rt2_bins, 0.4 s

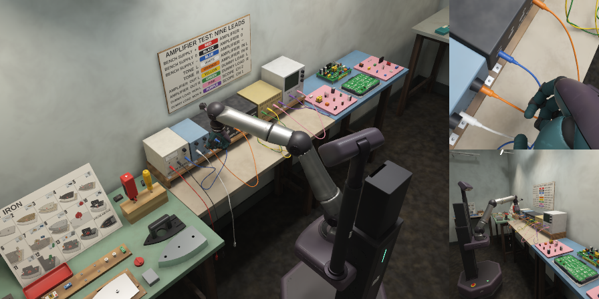R 612 193 953, 16 50 -85, 1 -86 -50, 12, tips 17 28 107, 17 66 108, 6 44 74, -10 40 66, -21 39 60. Base. Camera -492 981 2113, 60 -47 -65, -65 -75 -6

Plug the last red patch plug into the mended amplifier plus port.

0 62 121 119 99 153 169 207 128 129 128 128 128 128 128 128 128 128 128 128 128 128 128 128 128 128
